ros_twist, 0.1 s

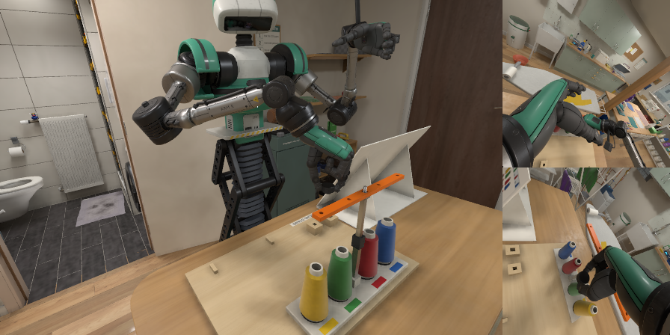R 550 -159 241, 0 -1 -100, 70 71 -1, 12, tips 16 27 124, 15 63 126, 6 45 63, -10 43 56, -22 42 50. L 468 24 531, 16 -94 -29, -98 -18 4, 96, tips 15 12 123, 21 -106 124, 4 -106 125, -13 -107 122, -28 -104 102. Base. Camera 842 -545 464, -78 51 -36, 56 83 -5

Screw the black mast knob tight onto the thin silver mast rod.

right_twist: {linear: {x: 0.172, y: 0.035, z: 0.127}, angular: {x: 0.00, y: 0.02, z: 0.51}}
right_gripper: {position: 0.000}
right_thumb: {thumb_x: 0.000, thumb_y: 0.000, thumb_z: 0.000}
right_index: {index_x: 0.000, index_y: 0.000, index_z: 0.000}
right_middle: {middle_x: 0.000, middle_y: 0.000, middle_z: 0.000}
right_ring: {ring_x: 0.000, ring_y: 0.000, ring_z: 0.000}
right_little: {little_x: 0.000, little_y: 0.000, little_z: 0.000}
left_twist: {linear: {x: 0.000, y: 0.000, z: 0.000}, angular: {x: 0.00, y: 0.00, z: 0.00}}
left_gripper: {position: 0.096}
left_thumb: {thumb_x: 0.000, thumb_y: 0.000, thumb_z: 0.000}
left_index: {index_x: 0.000, index_y: 0.000, index_z: 0.000}
left_middle: {middle_x: 0.000, middle_y: 0.000, middle_z: 0.000}
left_ring: {ring_x: 0.000, ring_y: 0.000, ring_z: 0.000}
left_little: {little_x: 0.000, little_y: 0.000, little_z: 0.000}
cmd_vel: {linear: {x: 0.000, y: 0.000}, angular: {z: 0.00}}
